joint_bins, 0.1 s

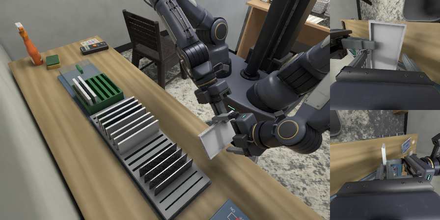R joints 7 47 50 116 -40 20 65, 357 126 966, 0 71 -71, 0 71 71, 7. L joints 4 23 -13 115 35 56 -40, 388 158 945, 0 -70 -72, 0 72 -70, 103. Torso joints 507. Base. Camera 777 316 1449, -45 -52 -73, -77 64 2

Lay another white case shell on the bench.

128 128 128 128 128 128 128 0 128 128 128 128 128 128 128 184 128 128 128 128
